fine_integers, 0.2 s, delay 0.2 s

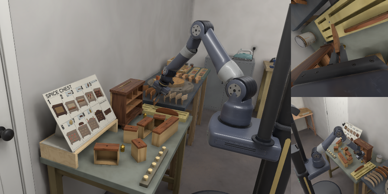R 566 -236 131, 38 -4 -92, -92 13 -38, 8. Base. Camera 103 1152 685, 34 -88 -35, -92 -38 5
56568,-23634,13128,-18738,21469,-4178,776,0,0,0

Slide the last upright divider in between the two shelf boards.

55995,-19494,14663,-22368,17976,-7359,0,0,3,0
